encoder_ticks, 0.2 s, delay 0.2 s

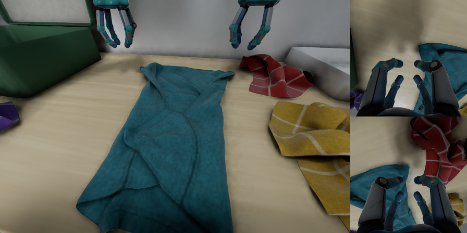R joints 86 36 -71 69 -91 90 29, 563 -146 904, 0 0 -100, -93 -37 0, 36, tips 0 -25 123, 25 0 123, 0 25 123, -25 0 123. L joints 81 41 -65 70 -95 93 8, 572 203 898, 0 0 -100, 81 -59 0, 36, tips 0 24 123, 25 0 123, 0 -25 123, -25 0 123. Torso joints 384. Base. Head 5 42. Camera 161 7 981, 74 7 -67, 9 -100 0
3031,2454,1240,2833,1018,3077,2376,36,0,-25,123,25,0,123,0,25,123,-25,0,123,2969,2511,1312,2840,969,3108,2143,36,0,24,123,25,0,123,0,-25,123,-25,0,123,384,0,0,2048,2106,2525

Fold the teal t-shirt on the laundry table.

2998,2406,1219,2761,987,3027,2453,36,0,-25,123,25,0,123,0,25,123,-25,0,123,2970,2394,1286,2674,937,3058,2160,36,0,24,123,25,0,123,0,-25,123,-25,0,123,384,0,0,2048,2105,2524
